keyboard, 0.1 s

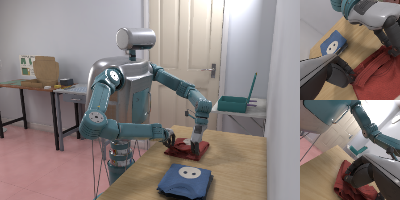R 97 538 1226, 21 91 36, 46 -42 78, 0, tips 17 43 123, 22 59 125, 4 57 125. L 223 540 1161, 10 96 25, 37 -27 89, 0, tips 13 -45 122, 21 -55 125, 3 -55 124. Base. Camera 580, 0 24 97, 100 0 0

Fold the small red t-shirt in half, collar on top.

R> a1 s1 x1 thumb 0 -2 1 index 0 1 0 L> a1 s1
